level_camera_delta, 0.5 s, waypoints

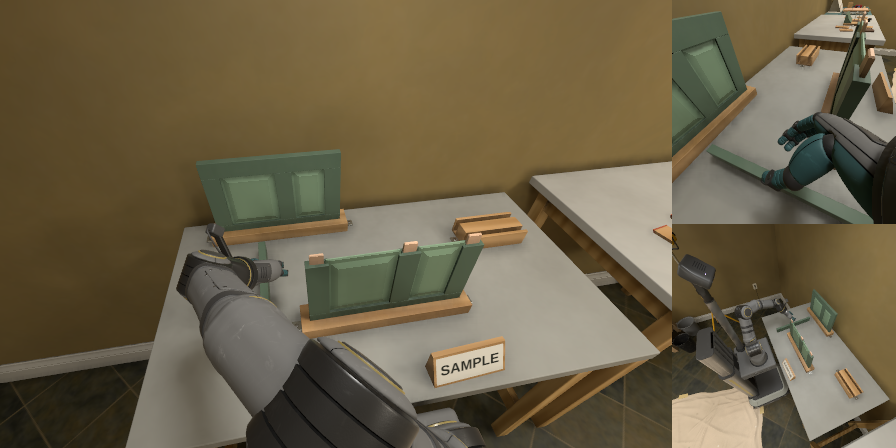R -156 516 423, -36 73 58, 93 27 24, 40, tips 12 13 105, 18 65 105, 3 66 105. Base. Camera 661, 0 67 74, 100 -1 0

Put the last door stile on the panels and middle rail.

R490574501501505505501t500501500i500499500m500500500 B500500500
